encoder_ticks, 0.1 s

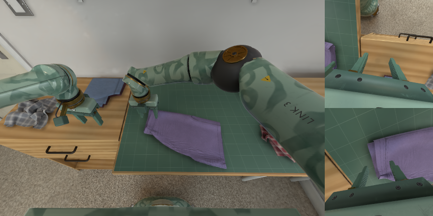R joints 102 -12 -120 63 -98 84 55, 487 64 855, -1 -12 -99, -14 -98 12, 60. L joints 84 64 -83 121 115 -106 82, 417 283 912, 0 -1 -100, 14 99 -1, 60. Torso joints 296. Base. Head 0 52. Camera 158 0 1325, 62 0 -78, 0 -100 0
3212,1908,681,2768,934,3009,2675,60,3007,2775,1099,3420,3355,847,2980,60,296,0,0,2048,2049,2635

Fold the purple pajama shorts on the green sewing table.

3198,1904,676,2758,930,3001,2675,60,3007,2774,1099,3419,3355,846,2979,60,296,0,0,2048,2049,2636
